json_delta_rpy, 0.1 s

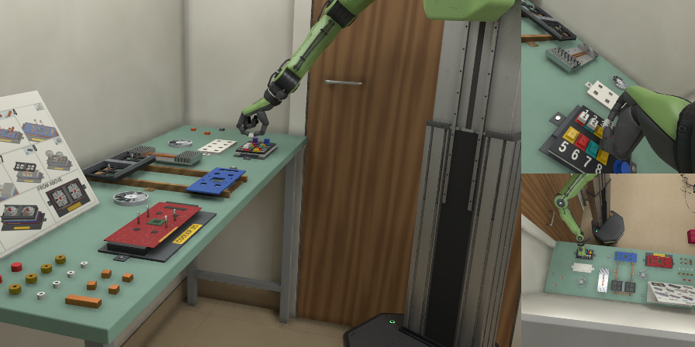R 201 -620 55, 2 -2 -100, 55 -83 3, 5, tips 17 32 106, 18 60 108, 6 45 63, -10 44 55. Base. Camera 1391 729 454, -65 -71 -28, -74 67 3

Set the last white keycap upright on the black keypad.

{"arm": {"position": {"x": -0.6, "y": -1.1, "z": -4.4}, "rotation": {"roll": 0.3, "pitch": -0.3, "yaw": 0.3}, "grip": 0.00}}
